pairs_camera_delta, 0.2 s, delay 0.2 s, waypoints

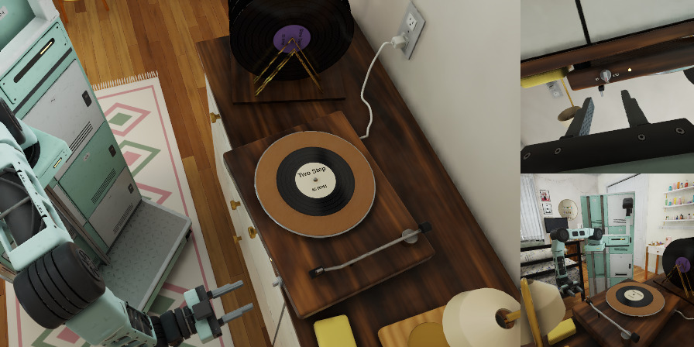R -39 278 1027, 91 -35 23, -41 -80 44, 45. Camera 1090, 2 -49 -87

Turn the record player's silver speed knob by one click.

position x=-1 y=+0 z=+0 rotation rx=+0.1 ry=+0.0 rz=-0.2
